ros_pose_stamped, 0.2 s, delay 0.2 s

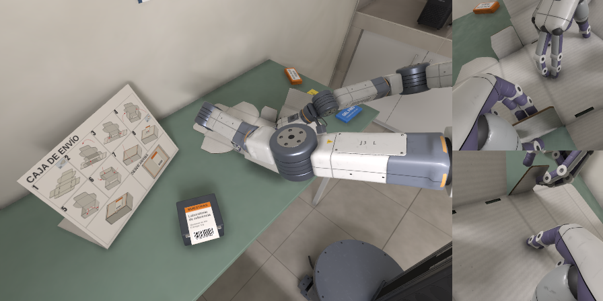R 553 69 13, 3 2 -100, 75 66 3, 96, tips 15 -15 122, 24 105 125, 6 112 124, -10 40 66, -21 39 59. L 631 225 57, -23 -7 -97, -27 96 0, 26, tips 15 -26 124, 24 -67 125, 6 -68 125, -10 -40 66, -21 -39 59. Base. Camera 185 711 764, 49 -45 -75, -68 -73 0
right_pose: {position: {x: 0.5534, y: 0.0687, z: 0.0130}, orientation: {x: 0.412, y: 0.911, z: 0.015, w: 0.010}}
right_gripper: {position: 0.0960}
right_thumb: {thumb_x: 0.0146, thumb_y: -0.0154, thumb_z: 0.1219}
right_index: {index_x: 0.0236, index_y: 0.1049, index_z: 0.1245}
right_middle: {middle_x: 0.0063, middle_y: 0.1119, middle_z: 0.1240}
right_ring: {ring_x: -0.0096, ring_y: 0.0401, ring_z: 0.0660}
right_little: {little_x: -0.0214, little_y: 0.0391, little_z: 0.0593}
left_pose: {position: {x: 0.6313, y: 0.2246, z: 0.0574}, orientation: {x: 0.137, y: -0.983, z: 0.017, w: 0.120}}
left_gripper: {position: 0.0260}
left_thumb: {thumb_x: 0.0152, thumb_y: -0.0264, thumb_z: 0.1239}
left_index: {index_x: 0.0236, index_y: -0.0672, index_z: 0.1250}
left_middle: {middle_x: 0.0065, middle_y: -0.0676, middle_z: 0.1252}
left_ring: {ring_x: -0.0098, ring_y: -0.0398, ring_z: 0.0658}
left_little: {little_x: -0.0209, little_y: -0.0392, little_z: 0.0592}
base: {forward: 0.0000, left: 0.0000, turn_left: 0.000}

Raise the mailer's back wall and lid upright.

right_pose: {position: {x: 0.5508, y: 0.0644, z: -0.0100}, orientation: {x: 0.416, y: 0.909, z: 0.009, w: 0.005}}
right_gripper: {position: 0.0927}
right_thumb: {thumb_x: 0.0208, thumb_y: 0.0086, thumb_z: 0.1279}
right_index: {index_x: 0.0237, index_y: 0.1065, index_z: 0.1243}
right_middle: {middle_x: 0.0065, middle_y: 0.0877, middle_z: 0.1273}
right_ring: {ring_x: -0.0097, ring_y: 0.0401, ring_z: 0.0661}
right_little: {little_x: -0.0206, little_y: 0.0389, little_z: 0.0593}
left_pose: {position: {x: 0.6343, y: 0.2250, z: 0.0549}, orientation: {x: 0.137, y: -0.983, z: 0.017, w: 0.122}}
left_gripper: {position: 0.0137}
left_thumb: {thumb_x: 0.0153, thumb_y: -0.0321, thumb_z: 0.1239}
left_index: {index_x: 0.0237, index_y: -0.0603, index_z: 0.1251}
left_middle: {middle_x: 0.0065, middle_y: -0.0589, middle_z: 0.1253}
left_ring: {ring_x: -0.0098, ring_y: -0.0397, ring_z: 0.0657}
left_little: {little_x: -0.0206, little_y: -0.0392, little_z: 0.0591}
